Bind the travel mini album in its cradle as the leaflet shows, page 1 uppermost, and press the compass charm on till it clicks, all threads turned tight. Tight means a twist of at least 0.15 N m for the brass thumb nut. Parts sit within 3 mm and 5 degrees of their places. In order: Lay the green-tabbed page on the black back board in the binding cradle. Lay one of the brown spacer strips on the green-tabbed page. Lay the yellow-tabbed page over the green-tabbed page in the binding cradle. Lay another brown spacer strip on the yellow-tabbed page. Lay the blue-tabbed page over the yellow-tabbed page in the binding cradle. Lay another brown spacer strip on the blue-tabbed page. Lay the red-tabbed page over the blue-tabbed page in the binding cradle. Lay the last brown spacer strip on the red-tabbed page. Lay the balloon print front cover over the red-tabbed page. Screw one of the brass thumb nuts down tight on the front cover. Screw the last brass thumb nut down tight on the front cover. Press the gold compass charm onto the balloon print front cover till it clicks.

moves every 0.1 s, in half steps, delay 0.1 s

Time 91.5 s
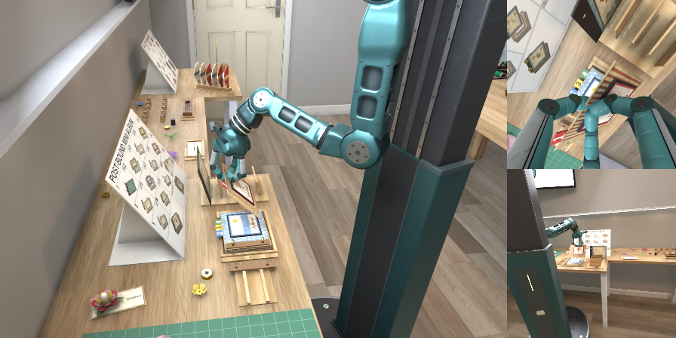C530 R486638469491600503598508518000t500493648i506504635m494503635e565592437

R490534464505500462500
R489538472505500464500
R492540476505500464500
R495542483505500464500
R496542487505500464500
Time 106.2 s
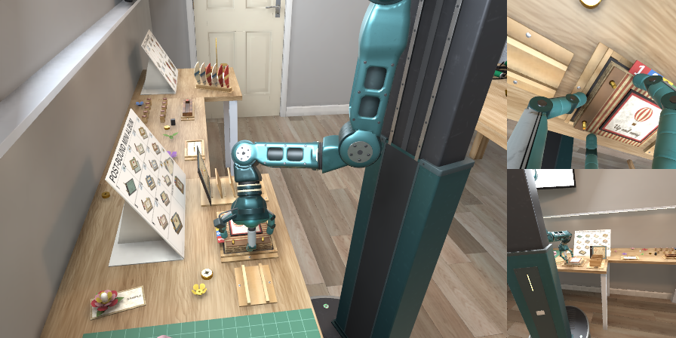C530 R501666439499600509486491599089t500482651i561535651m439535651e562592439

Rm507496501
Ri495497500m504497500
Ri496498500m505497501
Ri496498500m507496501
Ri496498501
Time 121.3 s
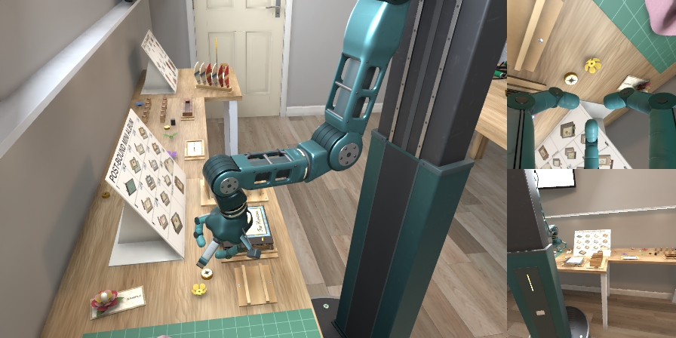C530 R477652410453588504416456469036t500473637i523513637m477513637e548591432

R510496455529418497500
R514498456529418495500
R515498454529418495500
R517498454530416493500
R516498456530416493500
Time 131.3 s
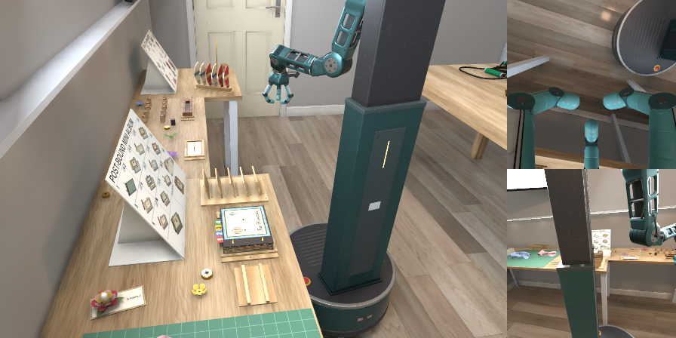C530 R528652657500600500492500400036t500473637i523513637m477513637e577590598

B559506582
B562507584
B562507585
B563507583
B562506580
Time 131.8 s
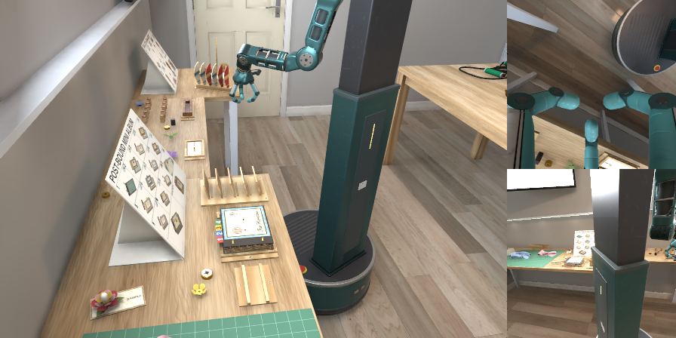C530 R488652658500600500524500403036t500473637i523513637m477513637e554590618

B561506579
B559506578
B557506575
B555505571
B551505566
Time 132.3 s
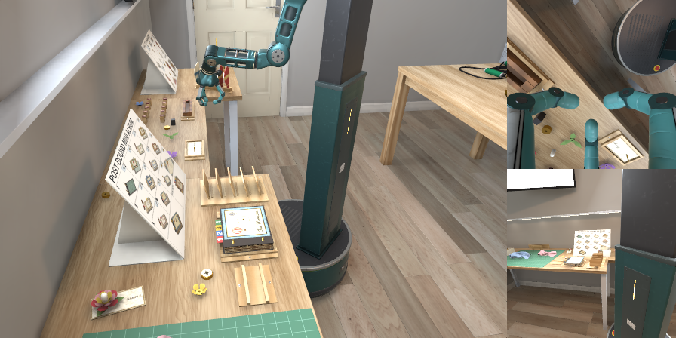C530 R450652648500600500552500414036t500473637i523513637m477513637e525590630

B547504562
B542504555
B538503548
B533503540
B528502531
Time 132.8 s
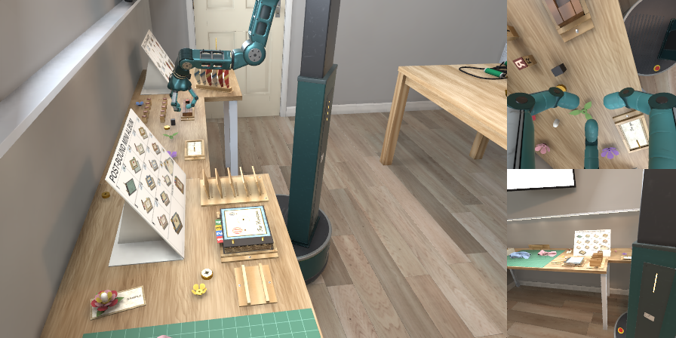C530 R424652632500600500571500429036t500473637i523513637m477513637e501590632

B522502523
R501498502 B516501515
R502498503 B510501509
B505501503
hold
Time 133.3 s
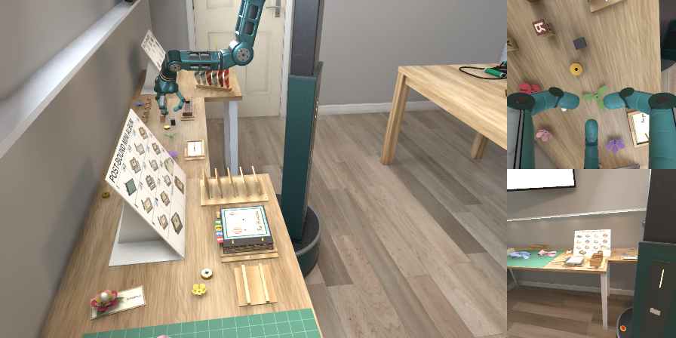C530 R413652625500600500577500436036t500473637i523513637m477513637e490590632

hold
hold
hold
hold
hold
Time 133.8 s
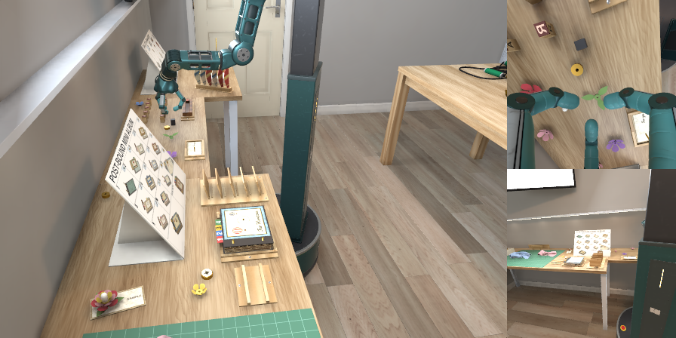C530 R413652625500600500577500436036t500473637i523513637m477513637e490590632

hold
hold
R486512524500524500500 B500500500
R471528548500548500500
R469550548500550500500
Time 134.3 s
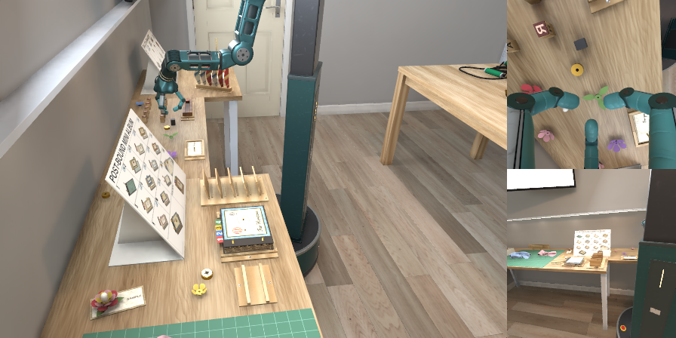C530 R412653627500600500573500432036t500474637i523513637m477513637e488590632

R477564537500538500500
R489544522501522502500
R498514508
hold
hold
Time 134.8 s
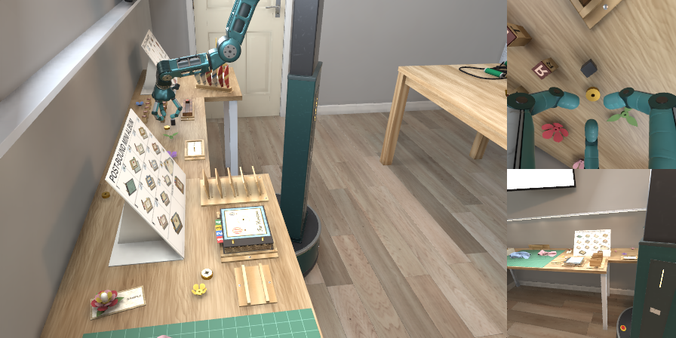C530 R407664635500600500550500413036t500473637i523513637m477513637e479587632

R500524496
R499550494
R499554494501500497500
R497542495
R499534498
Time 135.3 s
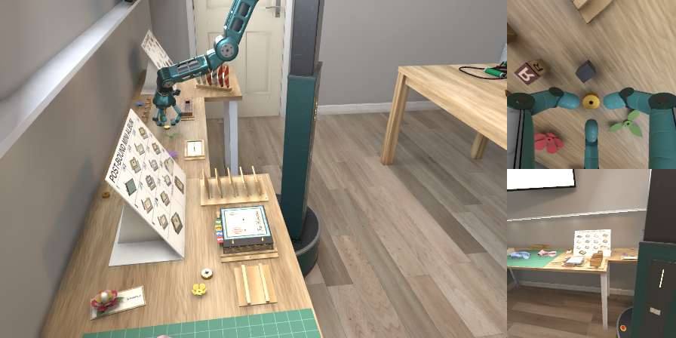C530 R407672634500600500550500414036t500473637i523513637m477513637e475585631

R502528499
R500516500
hold
hold
Rt500503500i498499500m502499500
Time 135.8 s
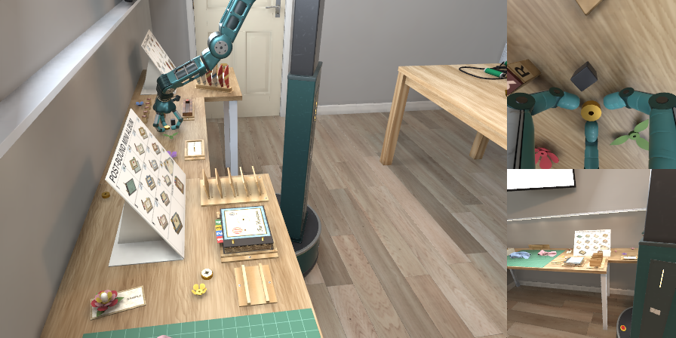C530 R407677634500600500550500414036t500474636i523513636m477513636e470583629

R500504500500500500500t500505500i496498500m504498500
hold
Rt500503500i496498500m504498500
R503502501t500502501i496498501m504498501
Rt500503501i496498501m504498501
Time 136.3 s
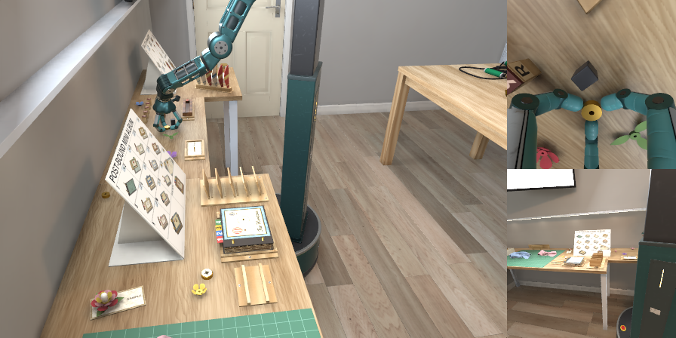C530 R407677634500600500550500414027t500479636i519511636m481511636e470583629

Rt500503500
Rt500501498i496498497m503498497
Rt500507494i488493491m511494491
Rt500512491i483490486m517490486
Rt500511493i485491489m515491489
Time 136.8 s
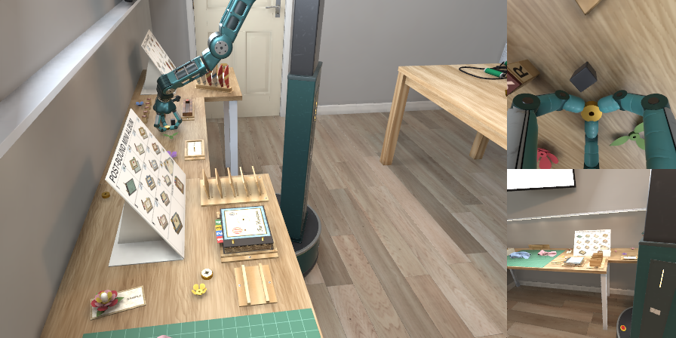C530 R407678634500600500550500414020t500481635i515509635m485509635e470583629

Rt500510494i486492490m514492490
Rt500509495i486492491m514492491
Ri487492491m513492491
Rm513493492
R500494500t500508495i488493492m512493492
R500486500
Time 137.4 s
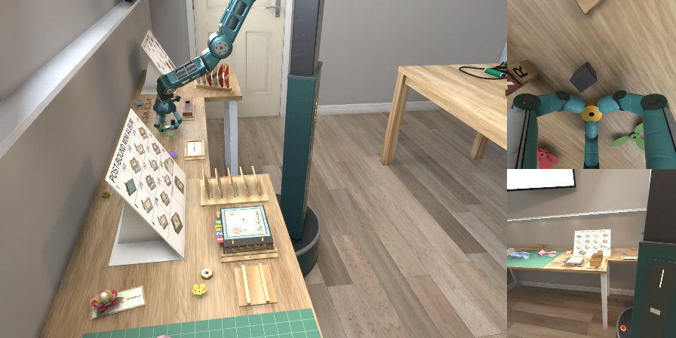C530 R407678634500600500550500414019t500482635i515509635m485509635e470583629

R500474500t500507496i489493493
R503462494500496500500m511493493
R512454459500480500500
R523452421500462500500
R532452400500452500500t500506496i489494493m511494493
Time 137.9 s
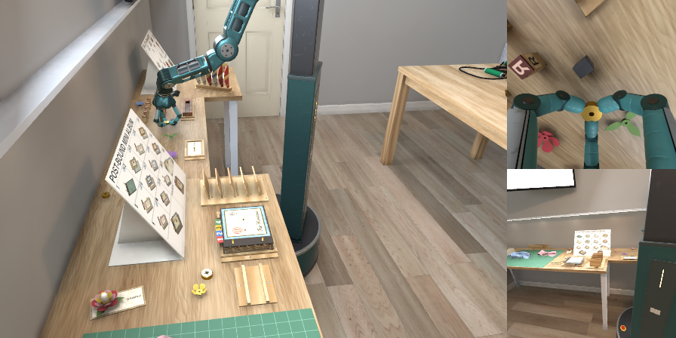C530 R408670631500600500555500417019t500482635i515509635m485509635e477586630

R539456399500450500500
R544458401499448498500i490494493
R548460403499446498500
R555462409499446498500
R561464412497446499500
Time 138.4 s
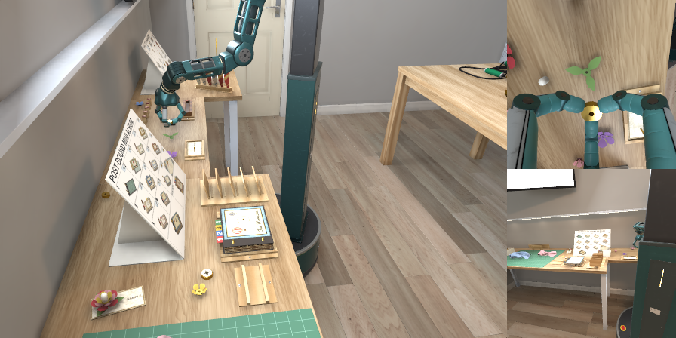C530 R418658604500600501587501450019t500482635i515509635m485509635e491590627

R567464414497446499500
R573464417499444498500
R579466423499444498500
R583468427499442498500
R589472433499442498500
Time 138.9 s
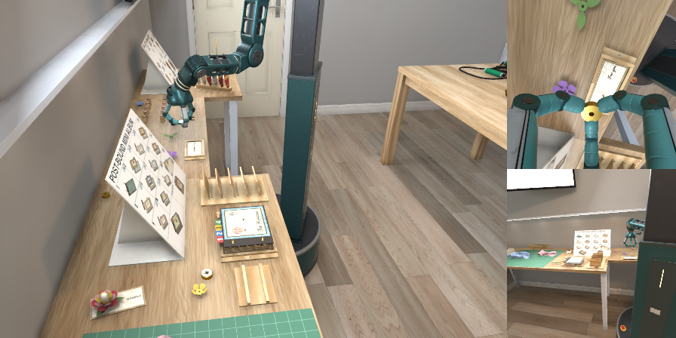C530 R437648582499600501600501498019t500482635i515509635m485509635e500592629

R594474438499440498500
R597476445499440498500
R595480453499442498500
R561490474498464496500
R522498490498486496500
